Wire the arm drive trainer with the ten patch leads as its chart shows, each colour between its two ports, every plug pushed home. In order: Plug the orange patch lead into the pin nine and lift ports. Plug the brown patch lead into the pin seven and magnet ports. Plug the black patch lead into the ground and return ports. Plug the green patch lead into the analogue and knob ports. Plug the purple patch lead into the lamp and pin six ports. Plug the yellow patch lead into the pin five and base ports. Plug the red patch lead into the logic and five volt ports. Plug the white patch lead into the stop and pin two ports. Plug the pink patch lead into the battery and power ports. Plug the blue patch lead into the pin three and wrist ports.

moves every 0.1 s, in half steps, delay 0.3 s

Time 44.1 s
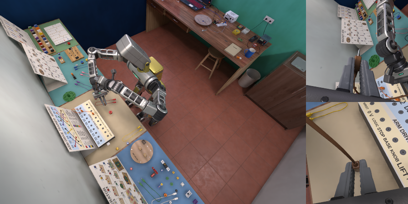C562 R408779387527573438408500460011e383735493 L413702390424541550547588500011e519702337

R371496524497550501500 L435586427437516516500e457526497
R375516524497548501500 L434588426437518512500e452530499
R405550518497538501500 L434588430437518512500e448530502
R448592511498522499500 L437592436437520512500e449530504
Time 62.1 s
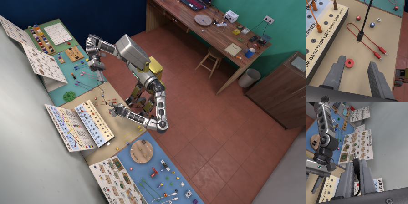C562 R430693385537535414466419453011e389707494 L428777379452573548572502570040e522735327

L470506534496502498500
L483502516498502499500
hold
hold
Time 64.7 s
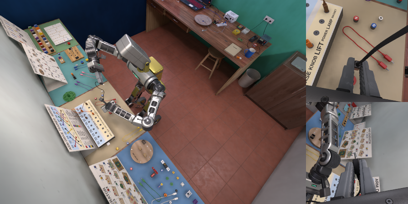C562 R425698383535538414478414453011e389708492 L416780383454577545570501572011e508733330

R419586447497484565500e494524462 L505494365500444504500
R419586447500482564500e497526456 L504514371500446504500
R421588448503480563500e498526453 L506550401501458503500
R427592449504478564500 L505592444502476501500
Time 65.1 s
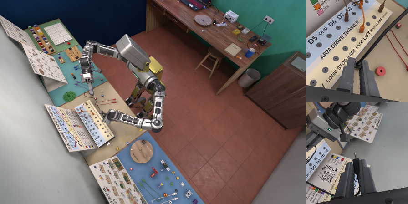C562 R408716371523548415524413457011e386715485 L417776354437574523534500594011e523731327

R444600451506478565500 L502592481
R467610453509476564500 L501552498
R488614456510474562500
R498618459512474562500
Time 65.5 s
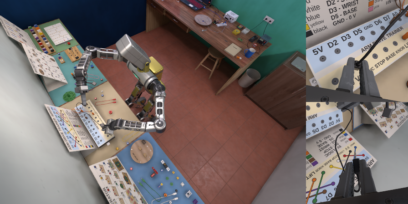C562 R390738359509558419571440464011e386723472 L419789333432573504505499600011e527737327

R502620463511478554500
R505620471508482544500e512526461
R504622482506486529500
R500624491504492515500
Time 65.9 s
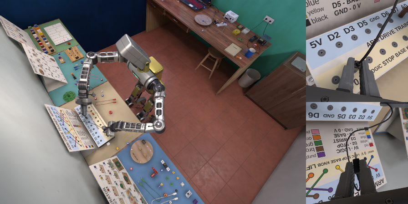C562 R387760350497565424594476475011e387727464 L418793333432573503505500600011e527737327

R501596498
R502546501
R500508500
R500500500
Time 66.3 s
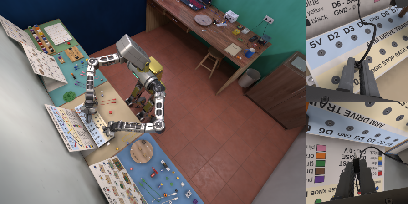C562 R387789346489568427599500485011e389738457 L418793333432573504505500600011e527737327

hold
hold
hold
R500500500 L500502500
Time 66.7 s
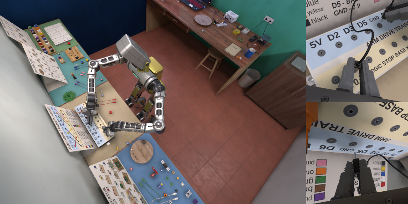C562 R387792346489567427599500485011e390739457 L418793333432573504505500600011e527737327

R499508502499500502500 L498508499498500499500
R499518502 L496512498499500497500
R499520502 L496514498499500497500
R500516500500502500500 L498514499
R501510498 L499512502
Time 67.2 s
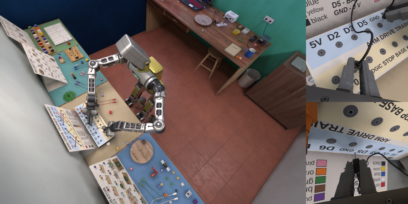C562 R387793346489567427599500485011e389740457 L418794333432573503505500600011e526738327

R501508498 L499510502
R499508502 L500510500
R501510503 L502512501
R501514503 L502516501
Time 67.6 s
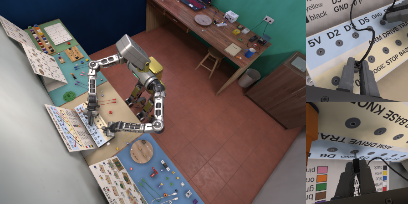C562 R387796346488567427599500484011e390741456 L418796332432574503505501600011e525738327

R501516498 L500520500
L500522500
hold
hold
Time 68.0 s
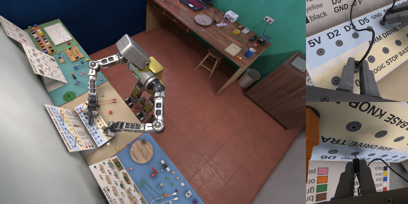C562 R387797347488567426599501484011e390742457 L418796332432573503505501600011e525739327

L502510501
L502498501e498490499
L500494500
hold
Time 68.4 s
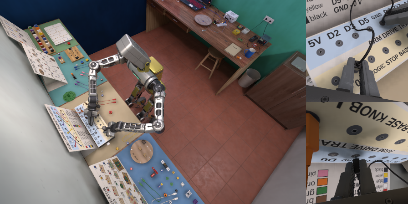C562 R387798347488567426599501484011e390742456 L418796332431573503505501600011e525739327

L501504498
L501506498
L501508498
L498508499
